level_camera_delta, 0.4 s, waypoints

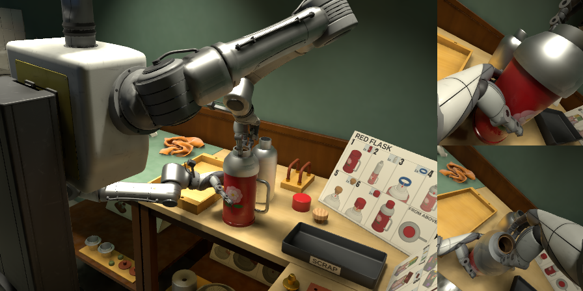R 98 484 1156, 1 100 0, 42 0 91, 49, tips 13 16 134, 26 83 136, 6 80 136, -11 47 60. L 92 651 1159, 82 34 -45, -48 0 -88, 104, tips 9 11 132, 25 -111 134, 7 -111 135, -11 -110 132. Base. Camera 752, 1 38 92, 100 -3 0

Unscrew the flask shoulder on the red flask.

R499498500500502501504t500497500i500503500m500503500r500500500 L501501499500500500487t498460501i498539503m498520500r500508501 B500500500
